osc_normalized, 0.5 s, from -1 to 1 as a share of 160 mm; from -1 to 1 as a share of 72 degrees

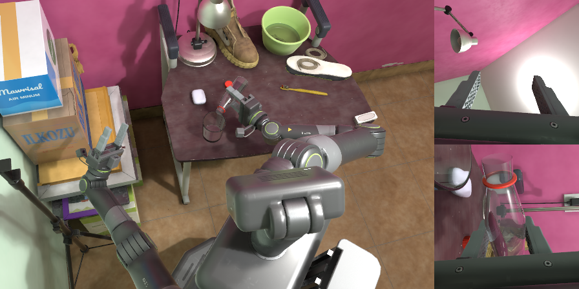R 361 -492 858, 93 -33 -14, 13 -6 99, 44. L 563 -139 948, -3 -69 73, 10 72 69, 70. Camera 122 235 1980, 14 -43 -89, -86 -50 10

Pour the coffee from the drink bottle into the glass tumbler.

[0.002, 0.028, 0.080, -0.163, 0.003, 0.000, 0.25, 0.000, 0.000, 0.000, 0.000, 0.000, 0.000, -0.27]
